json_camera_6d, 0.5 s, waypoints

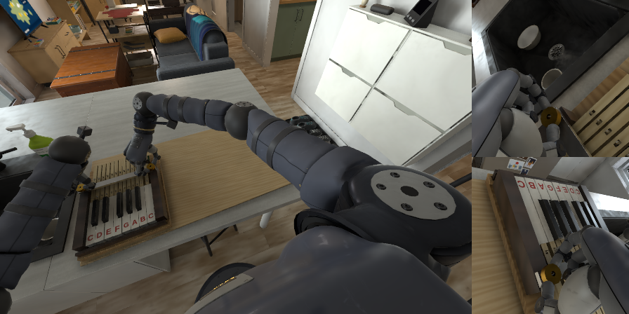R -300 40 620, 0 62 79, -40 72 -56, 10, tips 18 29 106, 18 65 108, 7 43 65, -10 40 58, -21 40 53. L -497 108 565, 0 62 79, 99 -13 10, 10, tips 18 -29 106, 18 -65 108, 7 -44 66, -10 -41 59, -21 -40 53. Base. Camera 1498, 0 -62 -79
{"right": {"position": [-0.300, 0.040, 0.620], "rotation": [0.915, 0.318, -0.248, -0.403, 0.720, -0.565], "gripper": 0.010, "thumb": [0.018, 0.029, 0.106], "index": [0.018, 0.065, 0.108], "middle": [0.007, 0.043, 0.065], "ring": [-0.010, 0.040, 0.058], "little": [-0.021, 0.040, 0.053]}, "left": {"position": [-0.497, 0.108, 0.565], "rotation": [-0.170, -0.776, 0.607, 0.985, -0.135, 0.104], "gripper": 0.010, "thumb": [0.018, -0.029, 0.106], "index": [0.018, -0.065, 0.108], "middle": [0.007, -0.044, 0.066], "ring": [-0.010, -0.041, 0.059], "little": [-0.021, -0.040, 0.053]}, "base": [0.000, 0.000, 0.000]}

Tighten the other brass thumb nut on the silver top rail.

{"right": {"position": [-0.298, 0.038, 0.621], "rotation": [0.493, 0.686, -0.535, -0.870, 0.392, -0.300], "gripper": 0.000, "thumb": [0.018, 0.040, 0.102], "index": [0.019, 0.053, 0.103], "middle": [0.007, 0.045, 0.063], "ring": [-0.010, 0.041, 0.057], "little": [-0.021, 0.041, 0.052]}, "left": {"position": [-0.499, 0.108, 0.565], "rotation": [0.432, -0.709, 0.558, 0.902, 0.341, -0.265], "gripper": 0.000, "thumb": [0.018, -0.034, 0.105], "index": [0.019, -0.059, 0.106], "middle": [0.007, -0.045, 0.063], "ring": [-0.010, -0.042, 0.056], "little": [-0.021, -0.041, 0.052]}, "base": [0.000, 0.000, 0.000]}
